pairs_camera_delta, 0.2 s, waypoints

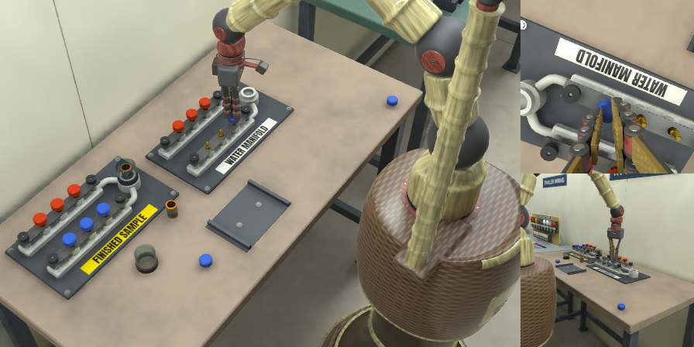R -71 -167 1881, 0 65 76, -20 74 -64, 12. Base. Camera 2297, 0 -66 -76

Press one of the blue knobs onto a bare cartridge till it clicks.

position x=+1 y=+4 z=+4 rotation rx=+0.0 ry=+0.1 rz=-0.1 grip=-1
